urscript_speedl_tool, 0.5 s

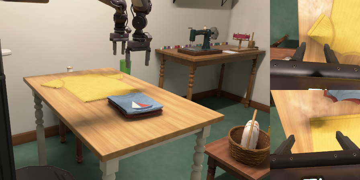R 27 287 1273, 0 100 0, -81 0 -59, 110. L -86 285 1568, 0 100 0, -81 0 -58, 48. Base. Camera 1211, 2 32 95, 100 -5 0

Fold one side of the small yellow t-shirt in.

speedl(in_tool([-0.001, 0.001, 0.100, 0.00, 0.00, 0.00]), a=5) # right
rq_move(0) # right
speedl(in_tool([-0.001, 0.000, 0.100, 0.00, 0.00, 0.00]), a=5) # left
rq_move(144) # left
set_base([0.000, 0.000, 0.000])
